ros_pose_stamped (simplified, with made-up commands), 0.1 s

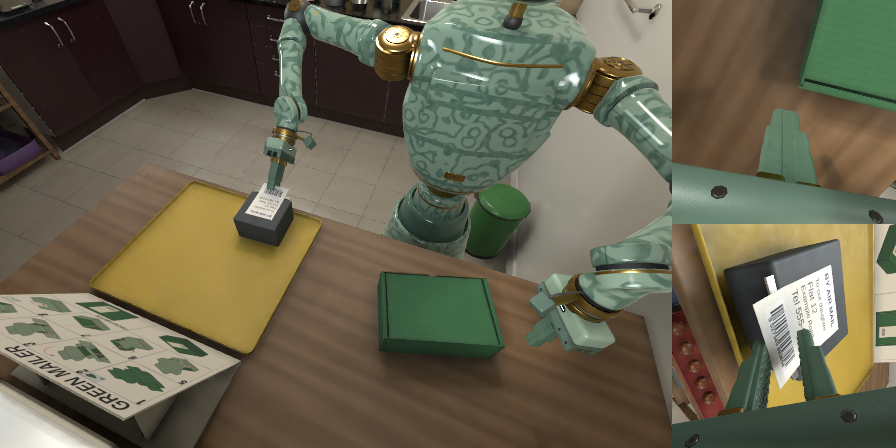R 387 -477 94, 74 1 -67, 67 1 74, 23. L 636 160 149, 12 -10 -99, -96 -26 -9, 0. Base. Camera 940 -121 702, -61 -19 -77, -32 95 2
right_pose: {position: {x: 0.3868, y: -0.4770, z: 0.0938}, orientation: {x: 0.643, y: 0.651, z: 0.288, w: 0.283}}
right_gripper: {position: 0.0233}
left_pose: {position: {x: 0.6360, y: 0.1595, z: 0.1486}, orientation: {x: 0.790, y: -0.608, z: 0.078, w: 0.002}}
left_gripper: {position: 0.0000}
base: {forward: 0.0000, left: 0.0000, turn_left: 0.000}

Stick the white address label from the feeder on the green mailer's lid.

right_pose: {position: {x: 0.3869, y: -0.4771, z: 0.1028}, orientation: {x: 0.643, y: 0.652, z: 0.287, w: 0.283}}
left_pose: {position: {x: 0.6360, y: 0.1595, z: 0.1482}, orientation: {x: 0.790, y: -0.608, z: 0.078, w: 0.003}}
base: {forward: 0.0000, left: 0.0001, turn_left: 0.000}
